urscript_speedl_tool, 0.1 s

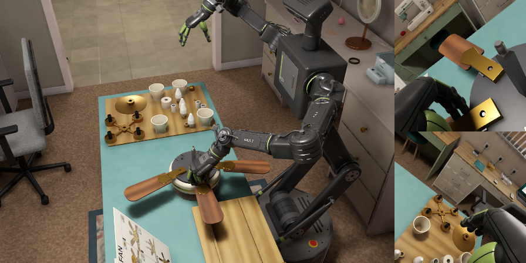R -35 787 1597, 0 100 0, -98 0 -22, 96, tips 15 -12 123, 21 106 124, 4 106 125, -13 107 122, -28 104 102. L -30 1099 1064, -2 100 -2, 96 2 28, 23, tips 14 -26 124, 25 -64 125, 6 -65 126, -10 -40 59, -20 -38 54. Base. Camera 1220, -2 63 78, 100 4 0

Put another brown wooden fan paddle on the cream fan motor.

speedl(in_tool([0.000, 0.000, 0.000, 0.00, 0.00, 0.00]), a=5) # right
rq_move(0) # right
set_thumb([0.000, 0.000, 0.000]) # right
set_index([0.000, 0.000, 0.000]) # right
set_middle([0.000, 0.000, 0.000]) # right
set_ring([0.000, 0.000, 0.000]) # right
set_little([0.000, 0.000, 0.000]) # right
speedl(in_tool([0.000, 0.000, 0.000, 0.00, 0.00, 0.00]), a=5) # left
rq_move(233) # left
set_thumb([-0.014, 0.094, 0.066]) # left
set_index([0.011, -0.047, 0.025]) # left
set_middle([-0.004, -0.046, 0.026]) # left
set_ring([0.000, 0.000, 0.000]) # left
set_little([0.000, 0.000, 0.000]) # left
set_base([0.000, 0.000, 0.00])
